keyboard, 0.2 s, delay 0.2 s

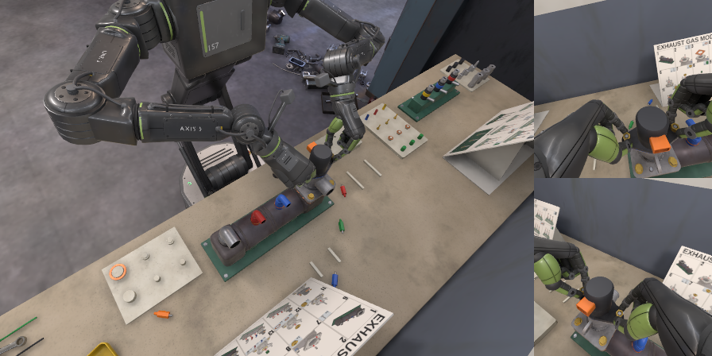R 127 606 396, 29 90 32, 73 1 -68, 2, tips 16 35 124, 16 60 125, 7 43 67, -10 42 60, -21 40 54. L 211 605 458, -29 90 -32, -73 0 68, 3, tips 16 -34 124, 16 -59 126, 7 -45 67, -10 -41 61, -21 -40 55. Base. Camera 821, 5 85 53, 100 -6 0

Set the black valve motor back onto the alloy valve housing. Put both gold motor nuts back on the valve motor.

R> a1 r1 e17 x2 index 0 -1 0 little 0 1 -1 L> s2 e17 x3 thumb 0 -1 0 ring 0 -1 -1 little 0 0 -1
